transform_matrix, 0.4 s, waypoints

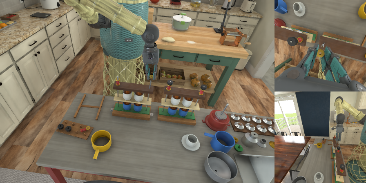R 639 63 1158, 5 15 -99, -35 -92 -15, 21. Camera 1343 -193 1674, -73 19 -66, 19 98 7
matrix: 0.936 -0.349 0.052 0.639 -0.353 -0.924 0.146 0.063 -0.003 -0.155 -0.988 1.158; gripper: 0.021

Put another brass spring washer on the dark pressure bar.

matrix: 0.936 -0.350 0.046 0.655 -0.353 -0.925 0.142 0.057 -0.008 -0.149 -0.989 1.144; gripper: 0.015
